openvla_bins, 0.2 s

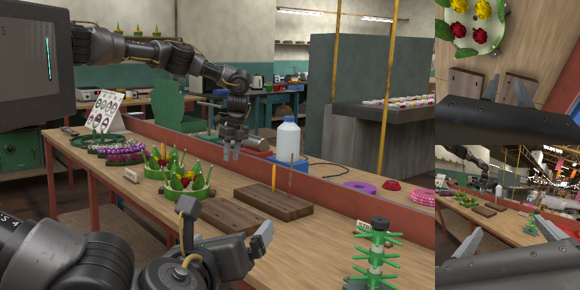R 22 140 612, 37 -14 92, 88 -26 -40, 110. L 51 46 1501, -11 96 25, 80 -7 60, 34. Camera 1397, 1 -97 -23

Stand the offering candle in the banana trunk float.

128 128 128 128 128 128 255 148 129 121 135 87 99 78
